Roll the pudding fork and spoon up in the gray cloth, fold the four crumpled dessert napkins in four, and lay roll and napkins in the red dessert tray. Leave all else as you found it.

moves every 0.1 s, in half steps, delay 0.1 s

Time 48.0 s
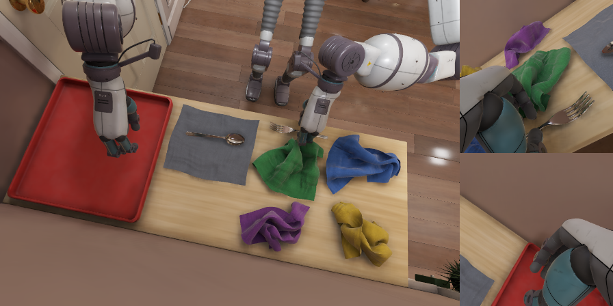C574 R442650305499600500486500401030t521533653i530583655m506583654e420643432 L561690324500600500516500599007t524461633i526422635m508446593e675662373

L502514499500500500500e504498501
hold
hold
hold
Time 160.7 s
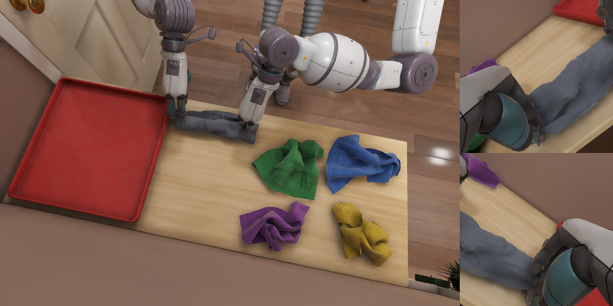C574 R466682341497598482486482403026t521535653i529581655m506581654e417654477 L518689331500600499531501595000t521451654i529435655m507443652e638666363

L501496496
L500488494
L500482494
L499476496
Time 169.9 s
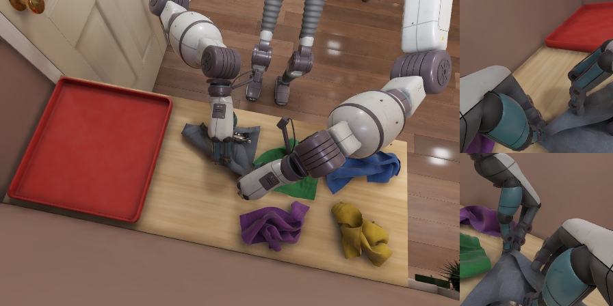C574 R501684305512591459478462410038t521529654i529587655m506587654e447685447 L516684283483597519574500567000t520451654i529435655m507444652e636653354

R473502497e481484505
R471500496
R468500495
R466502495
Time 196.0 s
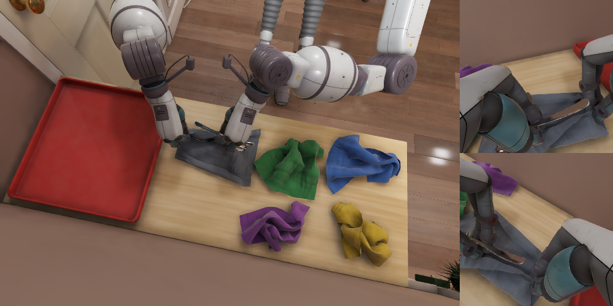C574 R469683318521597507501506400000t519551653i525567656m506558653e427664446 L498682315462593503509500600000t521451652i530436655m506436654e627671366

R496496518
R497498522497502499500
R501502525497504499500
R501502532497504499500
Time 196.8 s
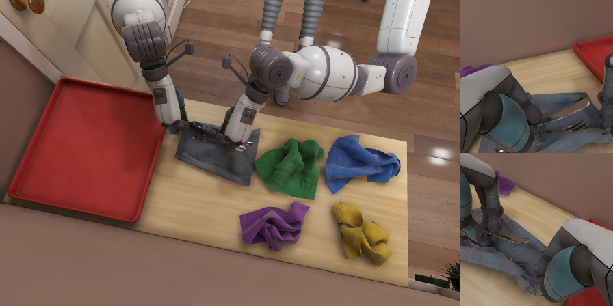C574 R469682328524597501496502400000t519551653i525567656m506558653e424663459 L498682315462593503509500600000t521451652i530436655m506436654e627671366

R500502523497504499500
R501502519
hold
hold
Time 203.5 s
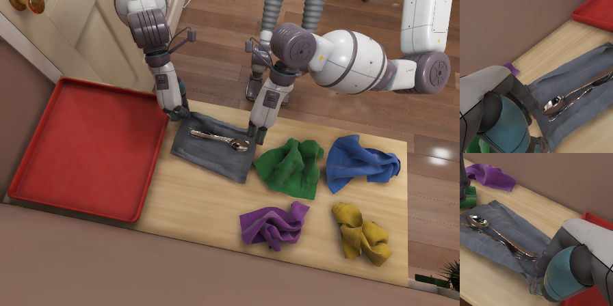C574 R469684338524597498494500400000t519551653i525567656m506558653e422661471 L525677322500600500528500596030t522467653i530417655m506417655e641660359

hold
hold
R500498500 L494500502494500500500t500503500i500497500m500497500
R500496500498500501500 L492502507488500502500t500507500i500493500m500493500e504500501
R500496500 L489502510481500507500t500510500i500491500m500491500
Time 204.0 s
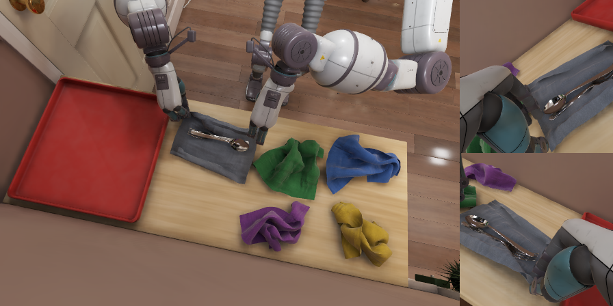C574 R469684338524597498494500400000t519551653i525567656m506558653e422661471 L525677322500600499528501596031t522468653i530416655m506416655e641659359

R499496498499500503500 L489502510477500508500
R501496497499502503500 L486506514475500507500
R501494496497502503500 L485506512475498507500
R501494496 L485508512477500506500
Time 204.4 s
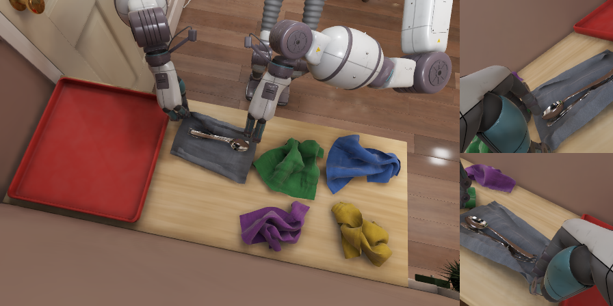C574 R469683337523597497494498400000t519551653i525567656m506558653e422661470 L522678324496599484528517595049t521477653i530408655m505407655e643661360

R499494496 L489508510479500506500
R501494497499500503500 L490508508485500506500
R501494496497502503500 L493508505489500504500e501504504
R501492496497502503500 L494512502e503502501
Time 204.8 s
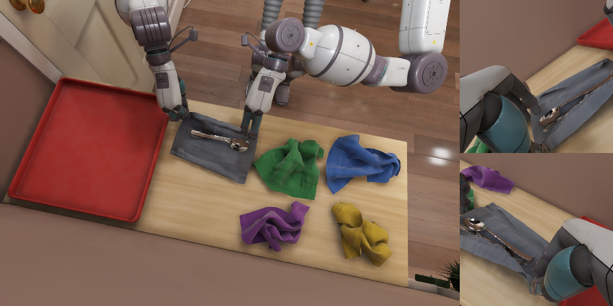C574 R469682337521598496493497400000t519551653i525567656m506558653e422661470 L519679326492595470527531591050t521477653i530407655m505407655e643664362

R498494494499502503500 L498518501e501504504
R500492494499502504500 L498524501e503510508
R499494492 L498526501e503510508
R499494492499502503500 L498524501e503508508
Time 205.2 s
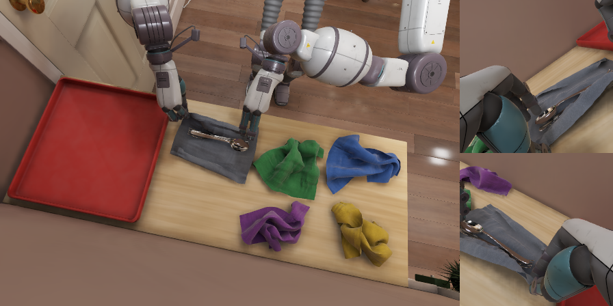C574 R468681335519598494492496400000t519551653i525567656m506558653e422661469 L518682326491594467526534590050t521477653i530407655m505407655e643665363

R497494491497502503500 L499516498
R498494490 L499508496
R498496490497500503500 L500504494
R498496490 L498500488
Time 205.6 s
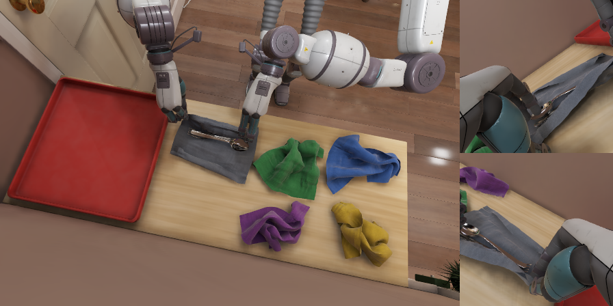C574 R468679334517598493491494401000t519551653i525567656m506558653e422662467 L518686326491594467526534590050t521477653i530407655m505407655e644667364

R498496490497502503500 L498500484
R498496488 L497500480
R498496488497502503500 L498500477
R497498486 L497498475
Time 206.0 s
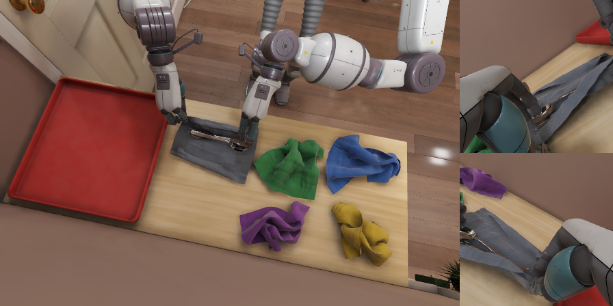C574 R468679331515598491490492401000t519551653i525567656m506558653e423662465 L518686323491594468526534590050t521477653i530407655m505407655e643666364

R500498487497502503500 L495498476
R499500485499502504500 L496496478e499490492
R499502485499502504500 L497496480e499488492
R498502484499502504500 L499492481e499490492
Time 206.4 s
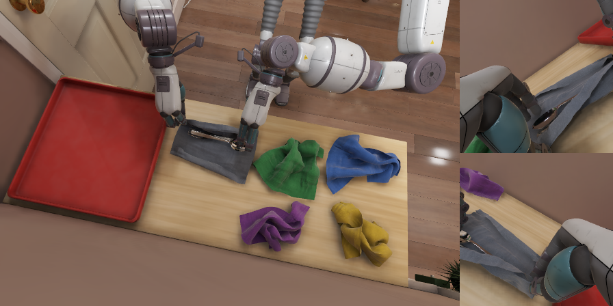C574 R467678328512599490489491401000t519551653i525567656m506558653e424663462 L517685317491594467526534590050t521477653i530407655m505407655e643664362

R498502484497502503500 L498492482e497492492
R498502484497502503500 L498490482
R496502484499502503500 L495488481
R499504485499502503500 L497490480
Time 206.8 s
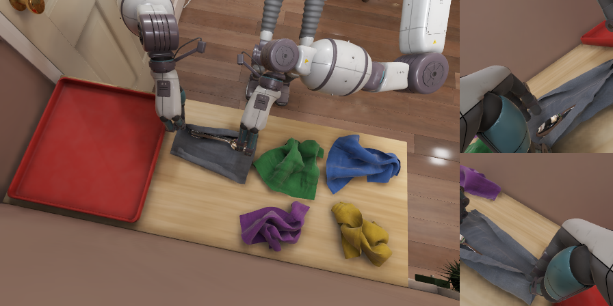C574 R467679325510599488488489401000t519551653i525567656m506558653e425664460 L517684314491594468526534590050t521477653i530407655m505407655e642663361

R499508485497502503500 L497494480
R499510485497502503500 L497494480
R497510486496502501500 L497494480
R497510486496502501500 L496494478
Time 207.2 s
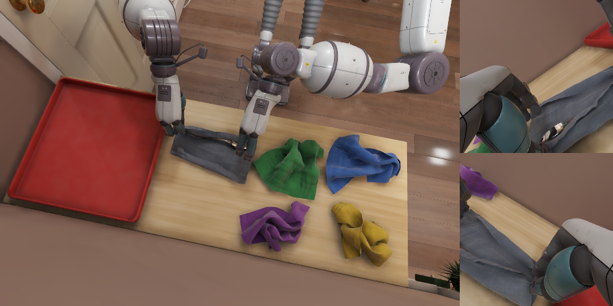C574 R466680322508599487487488402000t519551653i525567656m506558653e426666458 L516682310491594468526534590050t521477653i530407655m505407655e642662360

R500510487496502501500 L496498478
R500510487497502503500 L496498478e497490492
R500512487497500503500 L498500477e497488492
R500514487494500502500 L497500475
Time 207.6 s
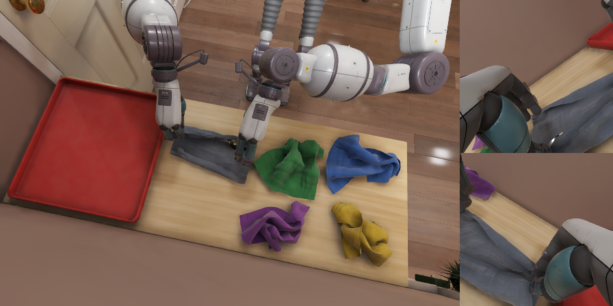C574 R466682319507599485486486402000t519551653i525567656m506558653e428667457 L515682306491594468526534590050t521477653i530407655m505407655e641660359

R498514488494500502500 L495500474
R497514491 L495500476
R497510492499500503500 L497502475
R499508492 L497504475
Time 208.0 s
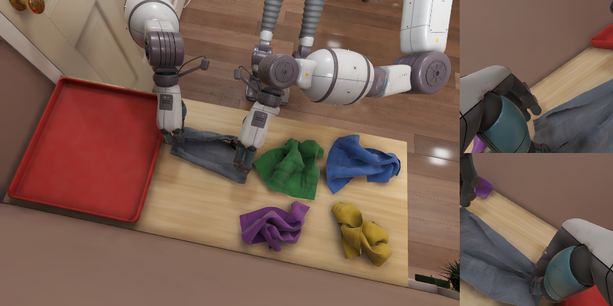C574 R465685317505598482486483402000t519551654i525567656m506558653e429669457 L515682300491594468526534590050t521477653i530407655m505407655e640659358

R502506493499500503500 L497506475
R500506494 L495506476
R501506496501500502500 L494506477e494494496
R499506496 L494506479e494492496
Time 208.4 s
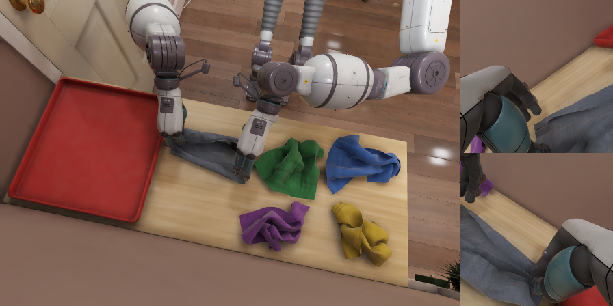C574 R465686315504598481487482403000t519551654i525567656m506558653e430670456 L514683296491594468526534590050t521477653i530407655m505407655e639659358

L496506484e497496497
Le497500499
L499500498
hold
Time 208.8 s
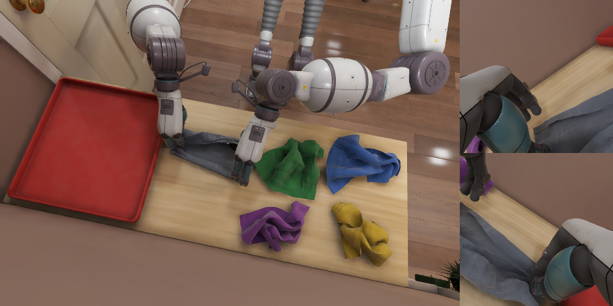C574 R465687315503598482487483402000t519551654i525567656m506558653e430670455 L513684292491594468526533590050t521477653i530407655m505407655e638658357

hold
hold
R501500496496502501500t505525490i503480492m500495497 L497502497502500499500t500495500i500503500m500504500
R500498494491502503500t504516495i503486495m500499499 L494504496504502499500t500497500i500501500m500501500
R499496492486500503500t503502499i503497498m500507501 L492504495506502498500t500494500i499503500m500502500
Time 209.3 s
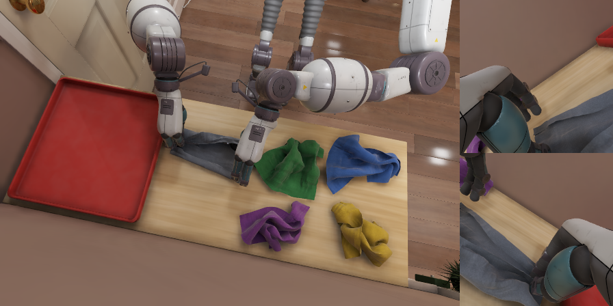C574 R465687314503598480486481403000t519551654i526567656m506558653e431671456 L513684292491594468527533591046t522475653i530409655m506409655e637657357

R499496492484500504500t502501500i502497499m500506502 L491504493506502500500t500498500m500502500
R498496490484500504500t502497499i502501498m500508501 L488504491508504499500m500501500
R498496488484502504500t502499500i502498499m500503501 L490506491508504497500t500497499i500503499m500503499
R497498486489502504500t502496499i502502498m500505500 L490506489508504497500t499500500i500501500m500501500
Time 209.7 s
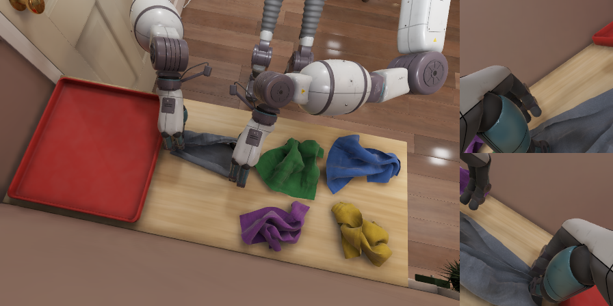C574 R465686312500596472487472405000t520550654i529567655m506564654e432673458 L511685291491596472529529591041t522472653i529411655m506411655e635657356

R499500485492502503500t501498499m500503500 L490508489509504497500t500497500i500502500m500502500
R498498484499502503500t501494499i500506499m500506500 L490506489510504498500t500498500i500502500
R498500484505504502500t500493500i499508501m500507500 L490504489510504498500t500501500i501500500m501500500
R498502482511508502500t499491501i499510501m500510500 L491504488508504497500i500499500m500499500
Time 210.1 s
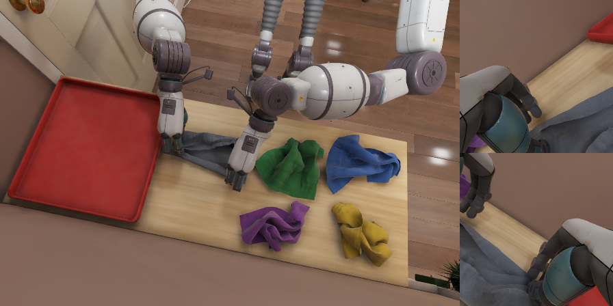C574 R464685309498594466486467407002t522546652i531569653m506569654e434675458 L509686289493597479532523592037t521470653i529413654m506412654e632655355

R498506482513510502500t499490501i499510501m500511500 L491504488508502497500t500501500i500500501m500501500
R498506482515508501500t499489500i500511500m500511500 L493506488508502497500t500498500i500501500
R498504482517508500500i500508500m500508500 L493504488508502497500t500495500i500503500e488484491
R498502482516506498500t500495500 L495502487509504497500t500501500i500501500
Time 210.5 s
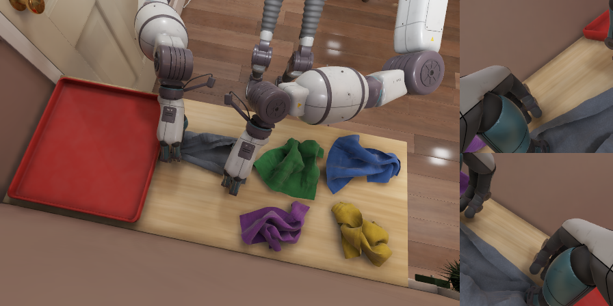C574 R464686306496597475481474405026t521535653i530581654m506582654e436675449 L507687287494599484534517593038t521471653i530413655m506413654e629653354

R498502484514504497500 L494502485509502497500t500501500
R496504484514504497500 L496502484509502497500
R494504485514504497500 L494502485508502497500
R495502487514502497500 L496502484508502497500
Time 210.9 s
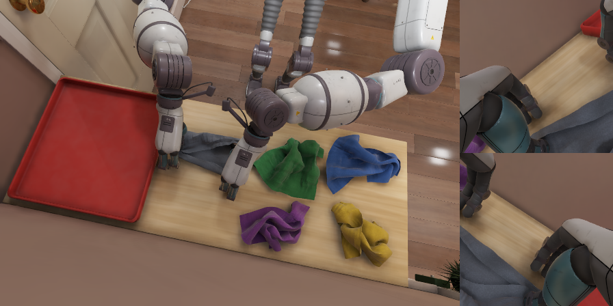C574 R463687303496599485477485404036t521530653i530586654m506586654e437674441 L506688284497600491536510593036t521470653i530414655m506413654e626650352

R496502489514502497500 L495502487508502497500
R498500490510502498500 L496500489506502498500
R499502492508502497500 L497500491
R501502496504500499500 L499500496502500499500
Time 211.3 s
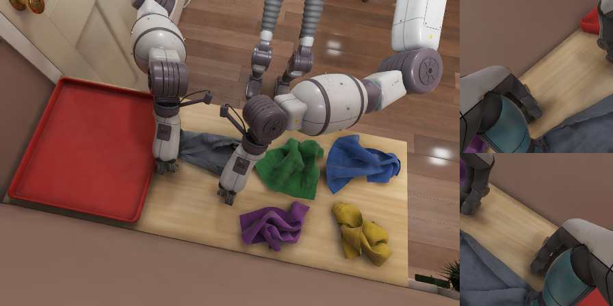C574 R462688301498600495475494403036t521530653i530586654m506586654e439672434 L506688282498600496537504593036t521470653i530414655m506413654e623648351

hold
L500500500
hold
hold
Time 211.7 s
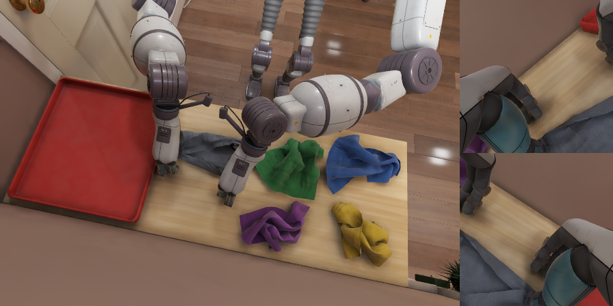C574 R462688301499600496475496403036t521530653i530586654m506586654e439672433 L505688281499600497537503593036t521470653i530414655m506413654e622648351

hold
Lt500498500i500504500m500503500
Lt500496500i500506500m500505500
Li500506500
Lt500497500i500506500m500505500
Lt500497500i500506500m500505500
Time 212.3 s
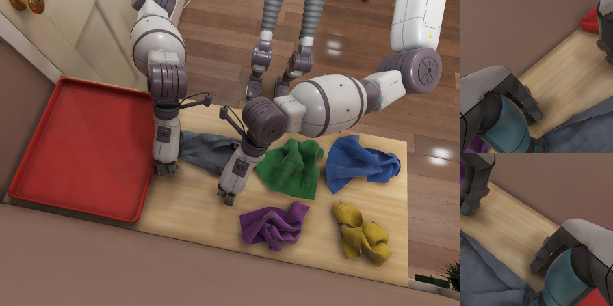C574 R462688300499600496475496403036t521530653i530586654m506586654e439672433 L505688281499600497537503593029t521467653i530419655m506418654e622648351

Lt500497500i500506500m500505500
Lt500497500i500506499m500505500
Lt500496500i500506499m500505500
Lt500496500i500506500m500505500
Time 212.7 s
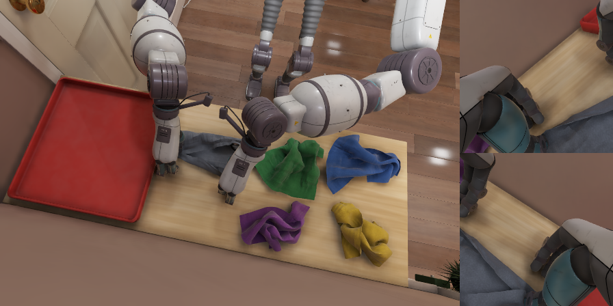C574 R462688300499600496475496403036t521530653i530586654m506586654e439672433 L505688281499600497537503593020t522464653i530426655m506423654e622648351

Lt500496500m500505500
Lt500496500i500504500m500505500
Lt500496500i500506500m500505500
Lt500496500m500505500
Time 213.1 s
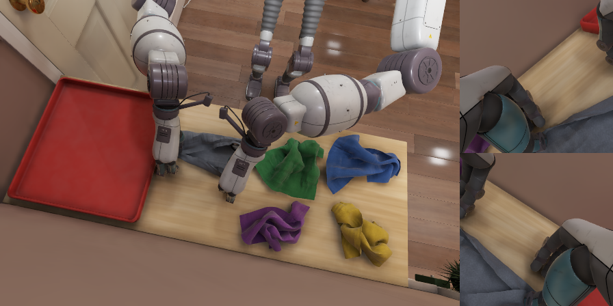C574 R462688300499600496475496403036t521530653i530586654m506586654e439672433 L505688281499600497537503593009t522460653i530432655m506429655e622648351

Lt499496500i500506500m500505500
Lt499496500i500505499m500505500
Lt500496500m500505500
Lt500495500m500504500
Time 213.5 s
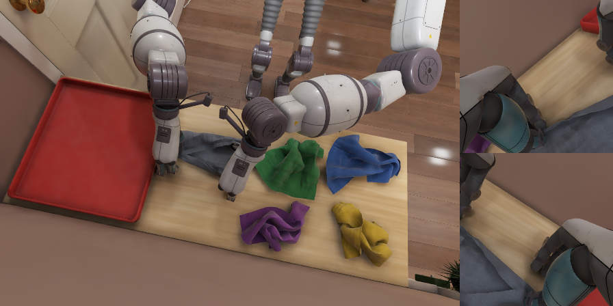C574 R462688300499600496475496403036t521530653i530586654m506586654e439672433 L505688281499600497537503593000t521455653i530438655m506435655e622648351

Lt500495500
Lt500494500
Lt500493500
Lt500493499
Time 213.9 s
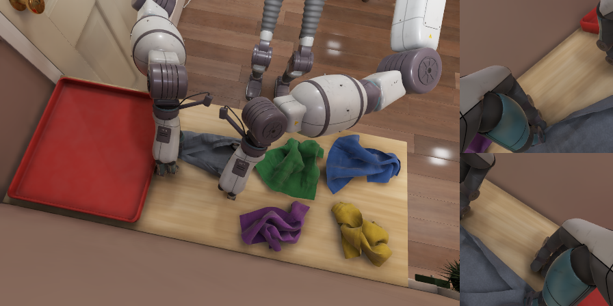C574 R462688300499600496475496403036t521530653i530586654m506586654e439672433 L505688281499600497537503593000t521453654i530437655m506439655e622648351

Lt501493498i500505498m500502499
Lt502484494i499511496m500505497
Lt503475490i499518493m501508496
Lt504472488i498519491m501509495
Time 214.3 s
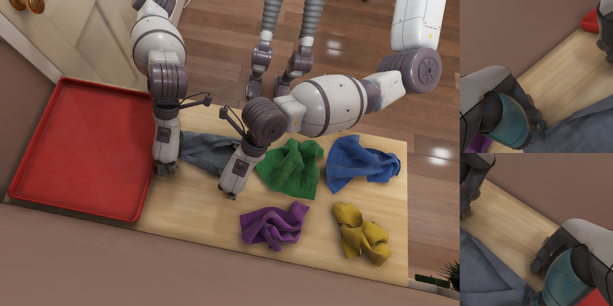C574 R462688300499600496475496403036t521530653i530586654m506586654e439672433 L505688281499600497537503593000t520449654i530437655m505440654e622648351

Li497519492m501508496
Li494514493
R500498500 Li494513494
R501490502497498499500 L502498499501504502500
R501480504492496496500 L502496499503508503500
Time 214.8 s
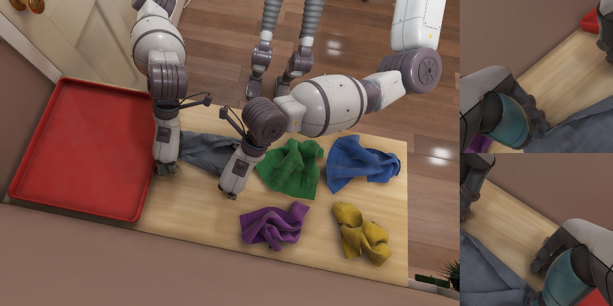C574 R462688300499600496475496403036t521530653i530586654m506586654e439672433 L505688281499600497537503593000t520446652i535442653m505440654e622648351

R504476505490494495500 L504496499504510505500i495515493
R508478505489494493500 L502494499505510507500
R515484501488494491500 L504496499507512508500
R523492498486492490500 L504494499507514508500i501518492
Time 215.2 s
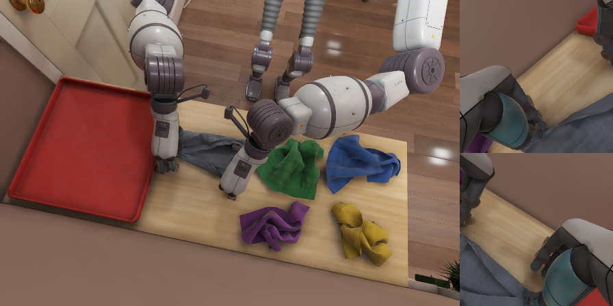C574 R463683301502599490478491403036t521530653i530586654m506586654e438672436 L506688281496600499543503590000t517447652i527439654m505440654e625648351

R535498498483492489500 L504496499507514506500
R544498497483492489500 L502496499507514506500
R547500495485492488500 L501494497507512506500t506476490e511492496
R547498494486492490500 L503494497505510507500
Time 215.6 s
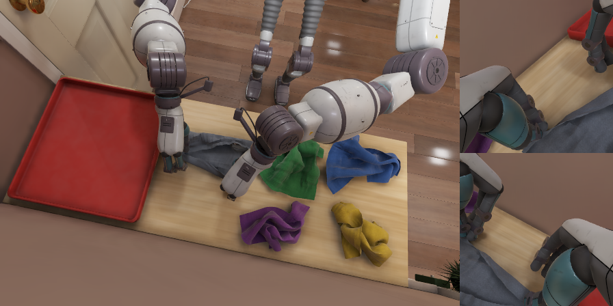C574 R470682300510598480483482403036t521530653i530586654m506586654e439675440 L506687281491600504551501586000t519446652i532441654m505440654e627648351

R540500494488494491500 L502496499504508505500
R532500495492496495500 L501500502
R520504497 L500500500501502502500
R512510498
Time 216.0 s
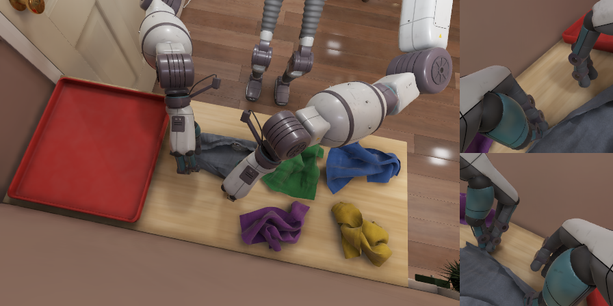C574 R479682299516595473486475404036t521530653i530586654m506586654e443679442 L506686281489599508556500583000t519446652i532441654m505440654e629647350

R508516497 L500500500
R508520497
R506518498
R501514497 Lt503502501i498497501m501496500
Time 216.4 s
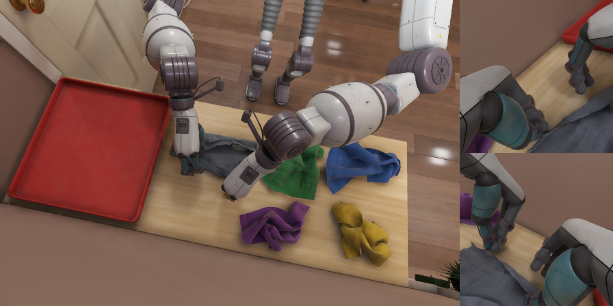C574 R481685298516595472486475404036t521530653i530586654m506586654e445681442 L506686281488599508556500583000t519446652i532441654m505440654e629647351

R496508495 Lt502503501i498494501m500495500
R491504493 Lt501503501i499495501
R486500490 Lt501503500i500497500
R481500488
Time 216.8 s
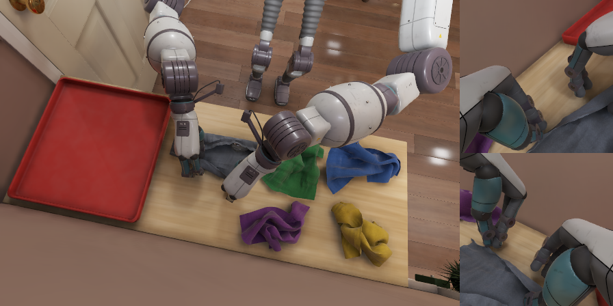C574 R480686297516595472486475404036t521530653i530586654m506586654e445681442 L506686281488599508556500583000t518448653i530438655m505435655e629647351

R478500491499500498500 Lt502500499
R476500492e485488501 Lt503498499i501496500m500501500
R475500496501500502500 Lt503497499i501496500m500502500
R476500498503502503500 Li501496500
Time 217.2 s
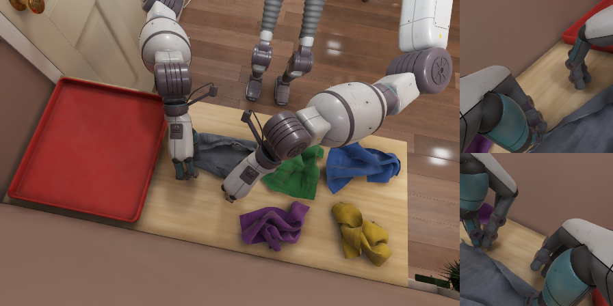C574 R476687295517595472486475404036t521530653i530586654m506586654e443680441 L506686281488599508556500583000t517450652i531440654m505435655e629647351

R477502500508506504500
R477502500510508505500
R479500501511508507500 Lt502498499
R479500501511508507500t500501500i500499500m500499500 Li501495500m501501499
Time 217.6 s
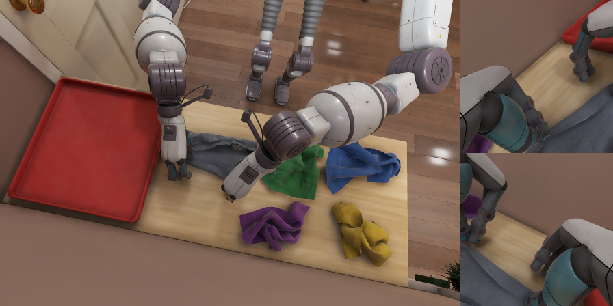C574 R470687295513596477483479404036t521530653i530586654m506586654e441677439 L506686281488599508556500583000t517450652i531440654m505436655e629647351

R480500503512506509500
R480502503514506508500t500502500 Li501496500
R482502504514506508500t500503500
R485502506512506509500t501509498i500496499m500498499 Lt501498500
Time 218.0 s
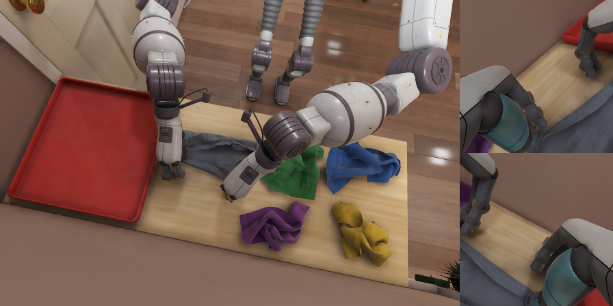C574 R467687296508598483480485403034t521531653i530585654m506585654e440675436 L506686281488599508556500583000t518449651i532436654m506436654e629647351

R486504507512504510500t500502500i500498500m500498500 Li499501500
R486502507512504510500t500503499m500499500
R488500507509504507500t500508498i500495499m500497499 Li499502500
R492502507508504505500t500499501i500499501m500499501
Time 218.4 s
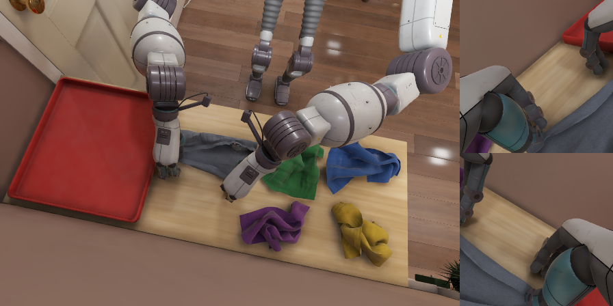C574 R463688298501600492477492403027t522535653i530583654m506584654e439672433 L506686281488599508556500583000t519449652i531435655m506436654e629647351

Rt500500501i500499500m500499500 Lt500497500
Rt501508499i500494499m500497500
Rt500499500i500499500m501500500
Rt499496501i500501501m500499501 Li499502499
